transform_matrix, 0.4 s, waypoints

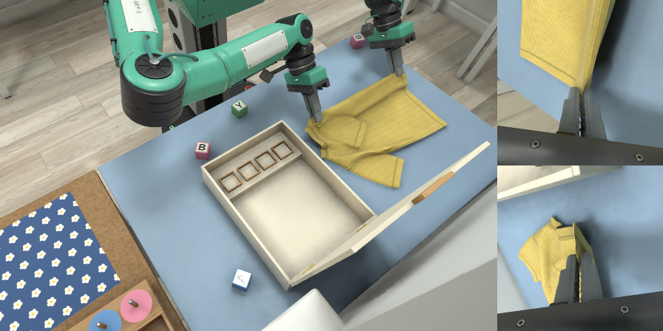R 518 -9 812, 62 0 -79, -79 1 -62, 4. L 518 281 813, 62 1 -79, -79 0 -62, 3. Camera 882 -466 1474, -43 30 -85, 56 83 1
right matrix: -0.009 -0.788 0.616 0.518 -1.000 0.011 0.000 -0.009 -0.006 -0.616 -0.788 0.812; gripper: 0.004
left matrix: 0.011 -0.785 0.619 0.518 -1.000 -0.005 0.012 0.281 -0.006 -0.619 -0.785 0.813; gripper: 0.003

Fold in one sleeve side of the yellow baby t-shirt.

right matrix: -0.008 -0.791 0.611 0.496 -1.000 0.005 -0.007 -0.010 0.002 -0.611 -0.791 0.797; gripper: 0.003
left matrix: 0.011 -0.784 0.620 0.496 -1.000 -0.005 0.012 0.280 -0.007 -0.620 -0.784 0.799
